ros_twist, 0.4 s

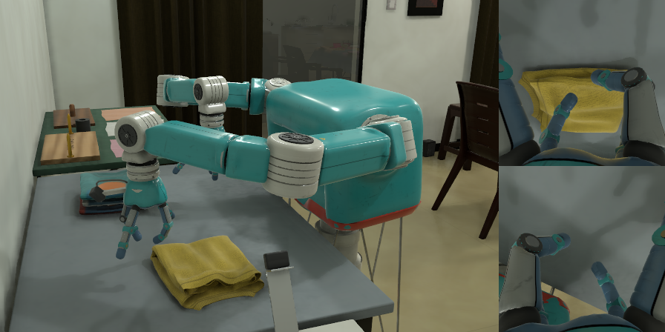R 334 -80 115, 0 1 -100, -16 -99 -1, 38, tips 0 -26 123, 96 0 108, 0 26 123, -93 0 112. L 559 208 100, -1 1 -100, 75 -67 -1, 26, tips 0 23 121, 95 0 109, 0 -17 120, -93 0 112. Base. Camera 713 1120 539, -35 -88 -31, -93 37 0

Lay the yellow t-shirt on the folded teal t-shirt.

right_twist: {linear: {x: 0.007, y: 0.128, z: -0.012}, angular: {x: 0.02, y: -0.01, z: 0.49}}
right_gripper: {position: 0.038}
right_thumb: {thumb_x: 0.000, thumb_y: 0.000, thumb_z: 0.000}
right_index: {index_x: 0.000, index_y: 0.000, index_z: 0.000}
right_middle: {middle_x: 0.000, middle_y: 0.000, middle_z: 0.000}
right_ring: {ring_x: 0.000, ring_y: 0.000, ring_z: 0.000}
left_twist: {linear: {x: 0.013, y: -0.058, z: -0.014}, angular: {x: 0.05, y: 0.03, z: -0.30}}
left_gripper: {position: 0.039}
left_thumb: {thumb_x: 0.000, thumb_y: 0.010, thumb_z: 0.006}
left_index: {index_x: 0.007, index_y: 0.000, index_z: -0.005}
left_middle: {middle_x: 0.000, middle_y: -0.022, middle_z: 0.010}
left_ring: {ring_x: 0.000, ring_y: 0.000, ring_z: 0.000}
cmd_vel: {linear: {x: 0.000, y: 0.000}, angular: {z: 0.000}}
